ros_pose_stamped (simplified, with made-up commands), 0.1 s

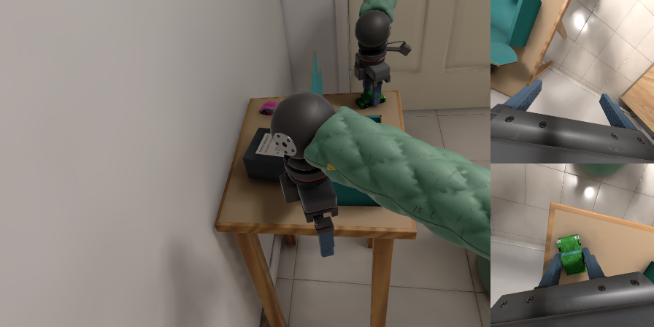R 584 -319 22, 0 0 -100, -12 99 0, 40. L 868 182 202, 0 0 -100, 0 100 0, 110. Camera 934 581 755, 4 -72 -69, -97 14 -20
right_pose: {position: {x: 0.5839, y: -0.3187, z: 0.0218}, orientation: {x: -0.059, y: 0.998, z: 0.000, w: 0.001}}
right_gripper: {position: 0.0396}
left_pose: {position: {x: 0.8684, y: 0.1822, z: 0.2015}, orientation: {x: 0.000, y: -1.000, z: -0.002, w: 0.001}}
left_gripper: {position: 0.1100}

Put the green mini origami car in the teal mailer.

right_pose: {position: {x: 0.5850, y: -0.3175, z: 0.0370}, orientation: {x: -0.072, y: 0.997, z: 0.001, w: 0.001}}
right_gripper: {position: 0.0372}
left_pose: {position: {x: 0.8685, y: 0.1820, z: 0.2015}, orientation: {x: 0.000, y: -1.000, z: -0.001, w: 0.000}}
